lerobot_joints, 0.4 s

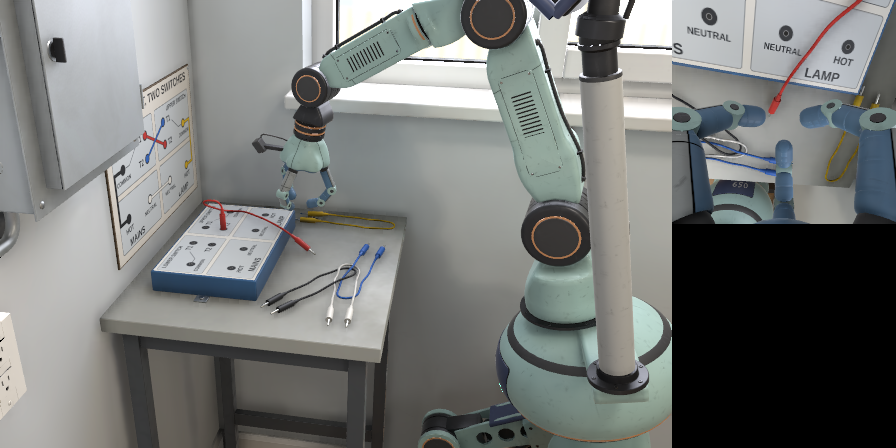R joints 12 4 105 3 48 96, 457 -96 903, 17 -4 -99, -33 -94 -2, 35, tips 0 -28 133, 22 12 133, -21 12 133. Torso joints 108. Base. Camera 167 1156 1465, 15 -89 -43, -99 -17 1
{"j1.pos": 12.4, "j2.pos": 4.3, "j3.pos": 105.5, "j4.pos": 3.2, "j5.pos": 48.3, "j6.pos": 95.7, "grip.pos": 25, "thumb_x.pos": 0.0, "thumb_y.pos": -27.6, "thumb_z.pos": 133.3, "index_x.pos": 21.6, "index_y.pos": 12.4, "index_z.pos": 132.7, "middle_x.pos": -21.4, "middle_y.pos": 12.4, "middle_z.pos": 132.9, "t1.pos": 108.4, "forward.pos": 0.0, "left.pos": 0.0, "turn_left.pos": 0.0}

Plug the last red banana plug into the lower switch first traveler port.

{"j1.pos": 10.7, "j2.pos": 8.2, "j3.pos": 107.2, "j4.pos": 2.2, "j5.pos": 48.5, "j6.pos": 106.2, "grip.pos": 19, "thumb_x.pos": 0.0, "thumb_y.pos": -21.1, "thumb_z.pos": 131.6, "index_x.pos": 16.6, "index_y.pos": 9.5, "index_z.pos": 131.2, "middle_x.pos": -16.7, "middle_y.pos": 9.5, "middle_z.pos": 131.1, "t1.pos": 108.5, "forward.pos": 0.0, "left.pos": 0.0, "turn_left.pos": 0.0}
